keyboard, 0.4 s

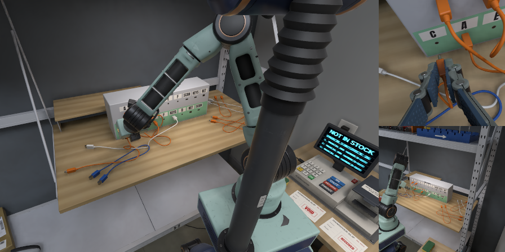R -243 520 694, -37 70 61, 86 1 52, 12. Camera 583, 2 56 83, 100 -4 0

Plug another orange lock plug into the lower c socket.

> a12 f3 w19 q1 l1 x12
